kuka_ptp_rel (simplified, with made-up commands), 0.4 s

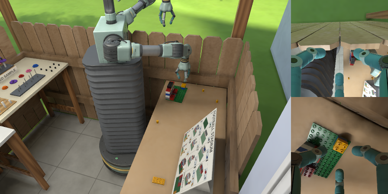R joints 84 -6 -116 66 -108 77 -104, 512 75 106, 2 -2 -100, 91 -41 3, 53, tips 0 -35 146, 30 17 147, -30 17 146. L joints 110 54 -75 117 -122 146 21, 381 271 477, -1 0 -100, 99 17 -1, 60, tips 0 38 146, 33 -19 147, -33 -19 147. Torso joints 483. Base. Camera 247 -1236 1014, -3 77 -64, 100 -1 -5

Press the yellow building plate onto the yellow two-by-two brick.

R: PTP_REL {A1 0.01, A2 0.02, A3 0.00, A4 0.06, A5 -0.02, A6 -0.01, A7 0.05}
R: GRIP(116.2)
R: SET_thumb({thumb_x 0.0, thumb_y -36.5, thumb_z 3.2})
R: SET_index({index_x 32.6, index_y 18.6, index_z 2.9})
R: SET_middle({middle_x -33.0, middle_y 18.4, middle_z 2.9})
L: GRIP(59.9)
